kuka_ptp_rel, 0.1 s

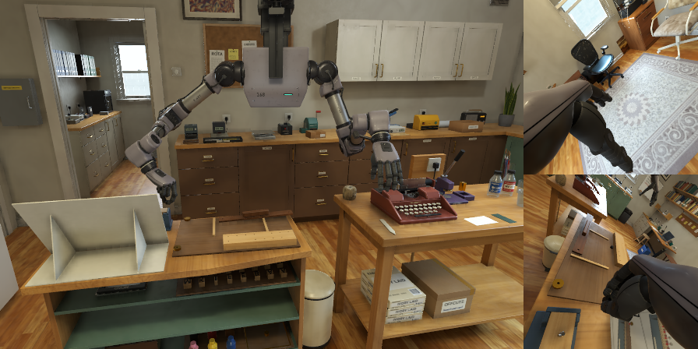R joints -11 54 97 89 -74 -79, 346 -441 997, 0 -1 -100, 21 98 -1, 9, tips 15 33 125, 21 56 126, 5 58 126, -12 42 56, -28 40 51. L joints 6 21 119 18 -86 10, 488 351 1126, 0 0 -100, -100 0 0, 96, tips 15 12 123, 26 -105 124, 5 -106 125, -16 -106 122, -40 -102 103. Torso joints 666. Base. Camera 1527 -29 1478, -95 -2 -30, -2 100 -1

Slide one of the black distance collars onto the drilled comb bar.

R: PTP_REL {A1 -1.27, A2 2.54, A3 -1.93, A4 3.47, A5 -1.40, A6 -5.66}
R: GRIP(0.0)
L: PTP_REL {A1 -0.06, A2 0.02, A3 0.05, A4 0.01, A5 0.00, A6 0.03}
